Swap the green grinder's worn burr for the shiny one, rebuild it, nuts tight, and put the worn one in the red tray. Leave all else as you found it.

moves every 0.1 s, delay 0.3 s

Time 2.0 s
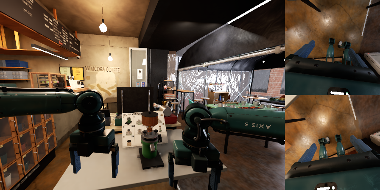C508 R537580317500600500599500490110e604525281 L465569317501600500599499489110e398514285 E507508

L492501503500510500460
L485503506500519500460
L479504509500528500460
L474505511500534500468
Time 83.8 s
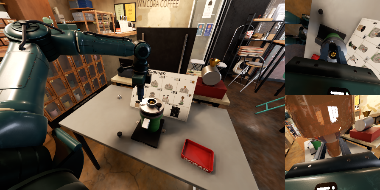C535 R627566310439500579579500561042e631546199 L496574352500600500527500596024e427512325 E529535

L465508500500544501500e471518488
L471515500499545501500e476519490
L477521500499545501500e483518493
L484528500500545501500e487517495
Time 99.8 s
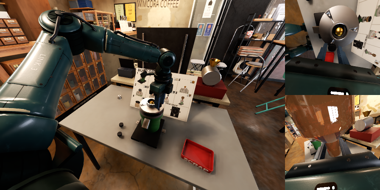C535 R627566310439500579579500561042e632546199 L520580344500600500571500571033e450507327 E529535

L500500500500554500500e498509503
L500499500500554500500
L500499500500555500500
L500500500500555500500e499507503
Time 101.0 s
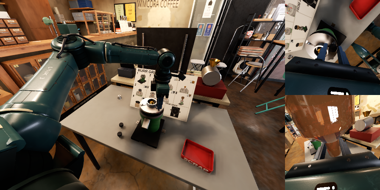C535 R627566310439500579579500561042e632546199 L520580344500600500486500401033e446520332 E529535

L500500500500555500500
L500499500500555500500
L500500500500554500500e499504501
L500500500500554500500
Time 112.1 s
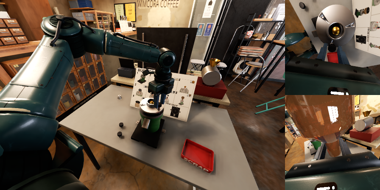C535 R627566310439500579579500561042e632546199 L520580344500600500584500554033e449510328 E529535

L500500500499555500500e498508503
L500500501499554500500
L500500500500554500500
L500500500500555500500e498507503
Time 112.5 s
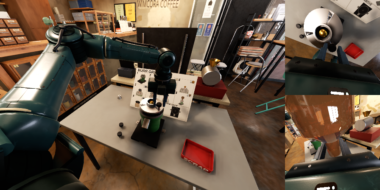C535 R627566310439500579579500561042e632546199 L520580344500600500597500474033e447514330 E529535

L499500500500555500500
L500500500500554500500
L500501500500554500500e500507502
L500500500500555500500
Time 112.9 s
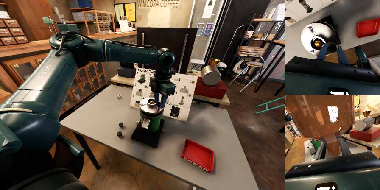C535 R627566310439500579579500561042e632546199 L520580344500600500546500411033e447518331 E529535

L500499500500555500500
L500500500500554500500e498504501
L500500500500554500500
L500500500500555500500
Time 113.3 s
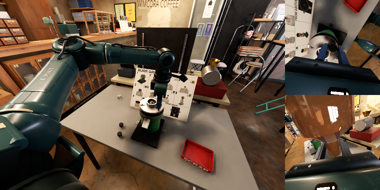C535 R627566310439500579579500561042e632546199 L520580344500600500475500403033e446521333 E529535

L500500500500555500500e498505501
L500500500500555500500
L500500499500554500500
L500500500500554500500e499505501
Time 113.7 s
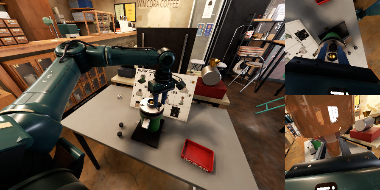C535 R627566310439500579579500561042e631546199 L520580344500600500407500463033e446524333 E529535

L500500500500555500500
L500500500500550500482
hold
L500500500500497500500e498496499
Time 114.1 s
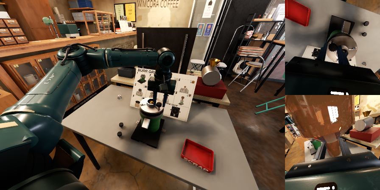C535 R627566310439500579579500561042e632546199 L520580344500600500410500543033e446526334 E529535

L499500500500471500500e499494499
L499499500500454500500
L500499500500448500500e501495499
L500499500500447500500
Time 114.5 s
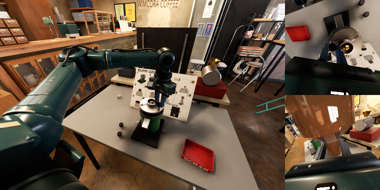C535 R627566310439500579579500561042e631546199 L520580344500600500433500574024e446527334 E529535

L500499500500446500500e500493498
L500499500500446500500
L501499499501447500500
L501498500501447500500e501492498
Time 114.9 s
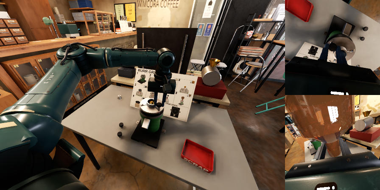C535 R627566310439500579579500561042e632546199 L520580344500600500400500509024e446526334 E529535

L502498500500446500500
L502498500500446499500e501492498
L502498500500447499500
L502498500500447499500e501491497
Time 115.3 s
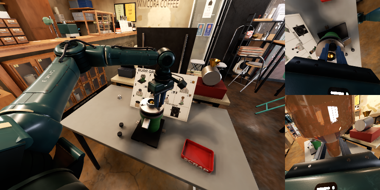C535 R627566310439500579579500561042e632546199 L520580344500600500425500434024e446523333 E529535

L502498501501446499500
L503498501501446500500
L503497502501447500500e502491497
L502497502501447499500
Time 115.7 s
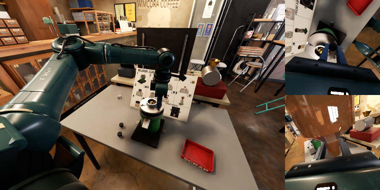C535 R627566310439500579579500561042e632546199 L519580343499600500497500400024e446520332 E529535

L502497502502446499500e501490496
L502497503502446500500
L502497503502446500500e502489496
L501497503502446500500
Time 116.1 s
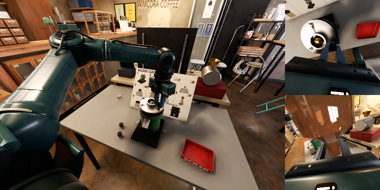C535 R627566310439500579579500561042e632546199 L519580343499600499571500429024e447517331 E529535

L501497503502447500500e502488495
L501497503502447500500
L500497502501446500500e503488494
L500499502501446500500
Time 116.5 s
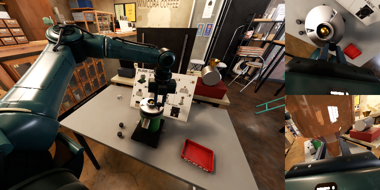C535 R627566310439500579579500561042e632546199 L520580343500600499600500503024e448513330 E529535

L499499502501447500500e504488494
L499499501501451500500
L499499501501469501500
L499500501501489501500
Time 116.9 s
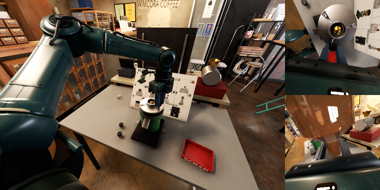C535 R627566310439500579579500561042e631546199 L520579343500600499566501575024e449508327 E529535

hold
hold
L497492502500501500500
L493486504500502500500
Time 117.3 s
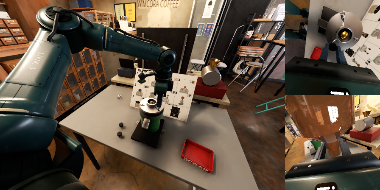C535 R627566310439500579579500561042e631546199 L520579344500600500524500597024e450505326 E529535

L482487508500506500500
L470493513500509501500e474501498
L460497518500512501500e465511500
L454499522500514500500e458520501
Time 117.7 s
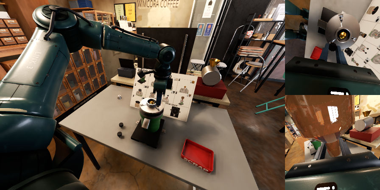C535 R627566310439500579579500561042e631546199 L519575344500600500525500597024e448504325 E529535

L452500523500515500500e458521498
L452500522500515501500e461523497
L452503522500515501500
L453510522500516501500
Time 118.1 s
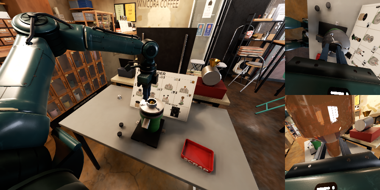C535 R627566310439500579579500561042e631546199 L502573352500600500541500591024e433509325 E529535

L458521519500518501500
L466532516500520500500
L477543511500519500500
L486549506500517500500
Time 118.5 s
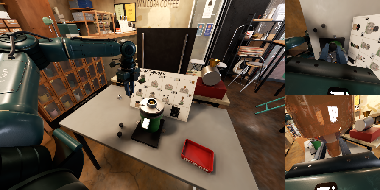C535 R627566310439500579579500561042e632546199 L481576361500600500562500579024e417519323 E529535

L494551502500516500500
L497551500500515500500
L499545500500512500500
L499537500501508499500
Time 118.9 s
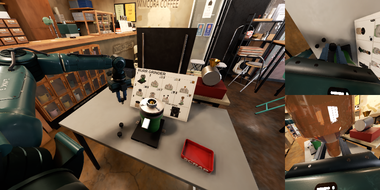C535 R627566310439500579579500561042e632546199 L470594366500600499581500558024e411528322 E529535

L499528500501505499500e500516502
L499522500500503500500
L500520500
L501519500
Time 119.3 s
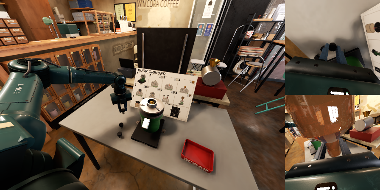C535 R627566310439500579579500561042e631546199 L469614366500600500591500542024e412535324 E529535

L500517499
L500513499
L500508500
L500502500500500500515
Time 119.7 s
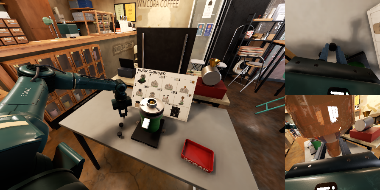C535 R627566310439500579579500561042e631546199 L469623367500600500592500540024e414539325 E529535

L500500500
hold
hold
hold
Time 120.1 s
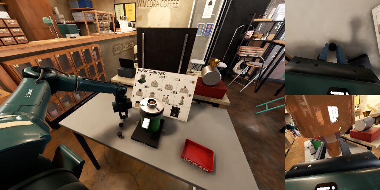C535 R627566310439500579579500561042e632546199 L469627367500600500592500540030e415541326 E529535

hold
L500492500
L500483500
L500475500500502500500
L500470500500504500529
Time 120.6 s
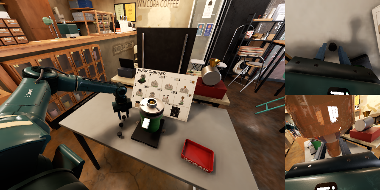C535 R627566310439500579579500561042e632546199 L469627366500600500592500540039e415541326 E529535

L500466500500510500500
L501461501500517500500e496487496
L501455500500524500500e497484496
L502450500500530501500
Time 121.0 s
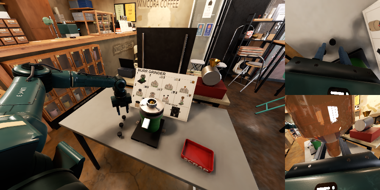C535 R627566310439500579579500561042e632546199 L469615366500600500594500535047e412538324 E529535

L504449499500533501500
L509451497499535500500
L519456495499539500500
L530463492500542501500
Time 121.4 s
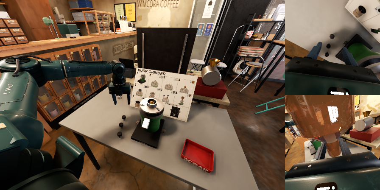C535 R627566310439500579579500561042e632546199 L470594366500600501600500496068e410532322 E529535

L540475488500541501500e527484511
L545486485499538500500e532485512
L548494485499535500500e534489512
L549498485500533500500
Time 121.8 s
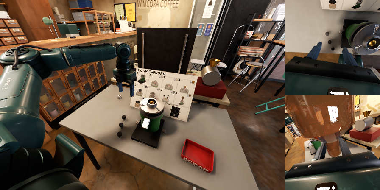C535 R627566310439500579579500561042e632546199 L480576363500600500580500440068e415527324 E529535

L546500485500530500500
L540502487500526499500
L528508491500518499500
L516515495500510500500
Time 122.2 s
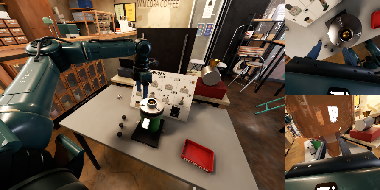C535 R627566310439500579579500561042e631546199 L501574357499600500538500408068e430522329 E529535

L507520498500505500500
L501520499e500505501
L499518499
L500514500
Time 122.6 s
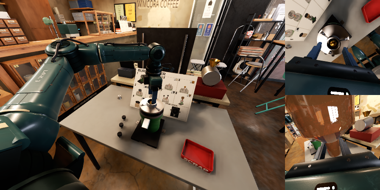C535 R627566310439500579579500561042e632546199 L512578354499600500515500401068e440523332 E529535

L500509500
L500503500500500499477
hold
hold
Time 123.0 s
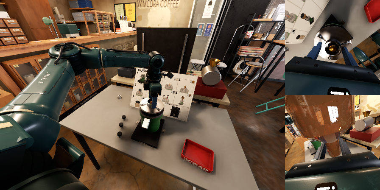C535 R627566310439500579579500561042e632546199 L512585354499600500514500401068e441525333 E529535

hold
hold
hold
L499490500
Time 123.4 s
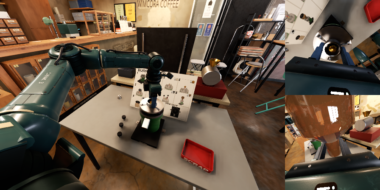C535 R627566310439500579579500561042e632546199 L512585353500600500514500401054e440526333 E529535

L499481501
L497473502
L492472504500499501500
L480480510e486492495
L467490516e475498494
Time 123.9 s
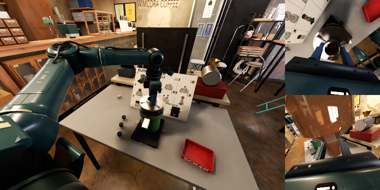C535 R627566310439500579579500561042e631546199 L512580354500600500514500401054e440524333 E529535

L457496520e469504493
L452499523e467506491
L450502524
L450506523
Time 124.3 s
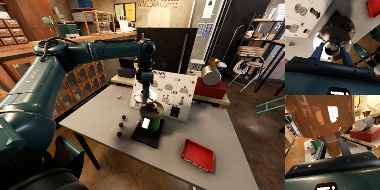C535 R627566310439500579579500561042e631546199 L501574359500600500515500401054e434522331 E529535

L452512522
L453518522
L456524521e480512491
L458529520e484510492
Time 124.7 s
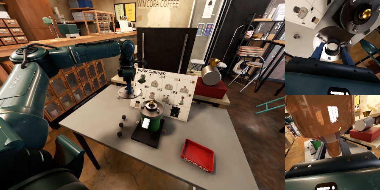C535 R627566310439500579579500561042e632546199 L479576369500600500515500401054e420526326 E529535

L461533518
L463535517
L464537517
L464537517
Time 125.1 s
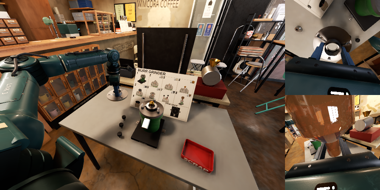C535 R627566310439500579579500561042e632546199 L460588378501600500515500401054e411532322 E529535

L465537516
L468535514
L476529510
L485524507
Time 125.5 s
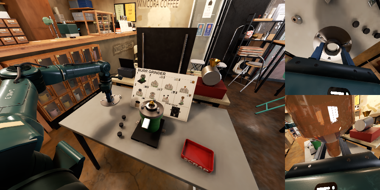C535 R627566310439500579579500561042e632546199 L444604385500600500515500401054e407538321 E529535

L493521504e506505503
L497520501e505504504
L500519500e505505504
L500519499e505505504
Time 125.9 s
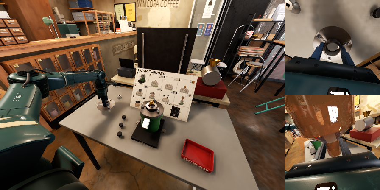C535 R627566310439500579579500561042e632546199 L434618390500600500515500401054e408543322 E529535

L500517499e504507503
L500514500500501500500e505506504
L500507500
L500502500500500500514
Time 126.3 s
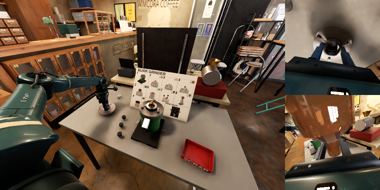C535 R627566310439500579579500561042e632546199 L434627390500600500515500401054e410545323 E529535

L500500499
hold
hold
hold
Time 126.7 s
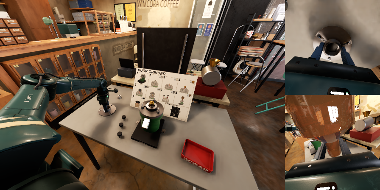C535 R627566310439500579579500561042e631546199 L434630390500600501514501401055e411547324 E529535

hold
L500491500
L500481500
L500474500
L502470499500500501516
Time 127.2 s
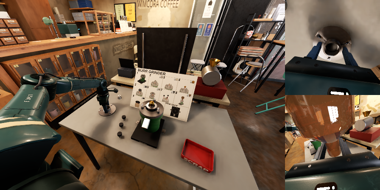C535 R627566310439500579579500561042e632546199 L434629390500600500514500401068e411547324 E529535

L508468497
L516467493
L525465489
L532462485e499486498
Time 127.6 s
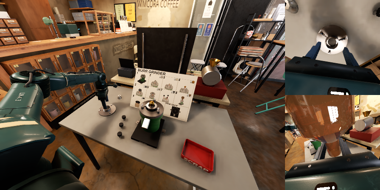C535 R627566310439500579579500561042e632546199 L435617389500600500515500401077e409543322 E529535

L535462483e502485500
L536462483e505487502
L536463483500500499500e507486503
L537463483e509487504
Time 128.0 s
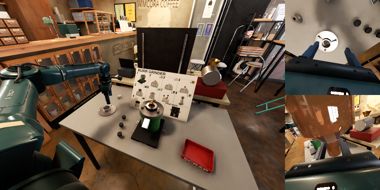C535 R627566310439500579579500561042e632546199 L447601384500600500514500401084e407538321 E529535

L539466482e514487507
L541470481e517487508
L544476479e521486509
L546481478e523486509
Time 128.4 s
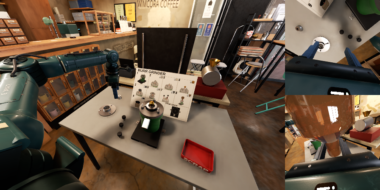C535 R627566310439500579579500561042e632546199 L463585376500600501514500401084e410532322 E529535

L548488477e527488510
L549493477e529490510
L549497476e532491510
L548500477e533493509
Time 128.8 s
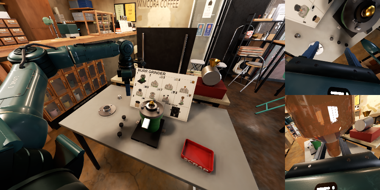C535 R627566310439500579579500561042e632546199 L483575367500600500514500401084e419526326 E529535

L543503479e531495507
L535505483
L521511490
L509517496
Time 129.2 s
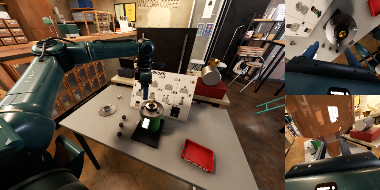C535 R627566310439500579579500561042e632546199 L504574357499600500514500401084e433522330 E529535

L502519499
L501516499
L500509499
L499503500
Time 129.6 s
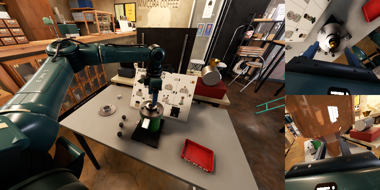C535 R627566310439500579579500561042e632546199 L512579354499600500515500401084e441523332 E529535

hold
hold
hold
hold
